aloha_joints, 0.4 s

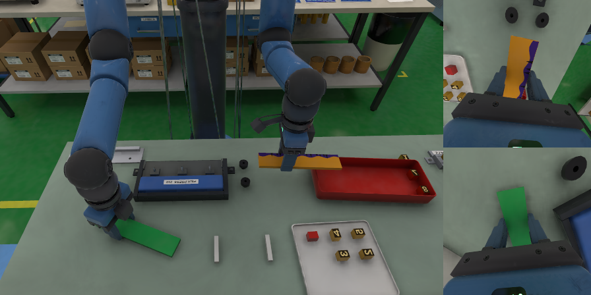R joints -5 26 60 0 -86 -64, 584 -176 14, 0 -1 -100, -93 36 0, 44. L joints 3 1 107 0 -108 86, 434 231 83, 0 -1 -100, -100 3 0, 44. Torso joints 743. Base. Camera 889 68 631, -67 0 -74, 0 100 0
[0.046, 0.011, 1.868, 0.006, -1.882, 1.497, 0.47, -0.082, 0.454, 1.044, -0.008, -1.502, -1.122, 0.47, 0.743, 0.000, 0.000, 0.000]

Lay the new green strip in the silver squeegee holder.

[0.284, 0.076, 1.793, -0.001, -1.867, 1.244, 0.37, -0.082, 0.453, 1.046, -0.007, -1.502, -1.123, 0.36, 0.743, 0.000, 0.000, 0.000]
